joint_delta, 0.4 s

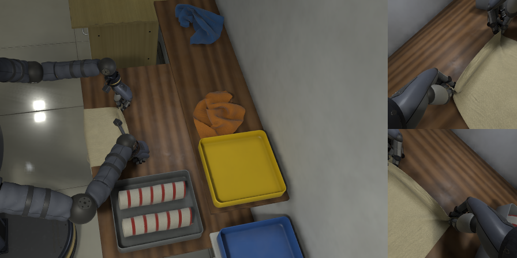R joints 69 16 -90 73 64 -57 47, 579 10 888, -31 8 -95, 91 30 -28, 0, tips 14 50 123, 22 56 127, 4 55 126, -12 46 119, -27 49 110. L joints 30 29 -19 85 46 -84 2, 558 254 888, -32 -9 -94, -91 30 28, 0, tips 14 -57 118, 26 -55 126, 3 -52 124, -12 -47 122, -27 -50 109. Torso joints 778. Base. Camera 449 -817 2424, 23 50 -84, 96 -23 12

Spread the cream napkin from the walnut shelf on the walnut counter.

R503439523353568487389500t505530482i497476489m500490495r500500500l500501500 L575467472382493496461501t505483490i494520491m502508496r500500500l500500500 B500500500
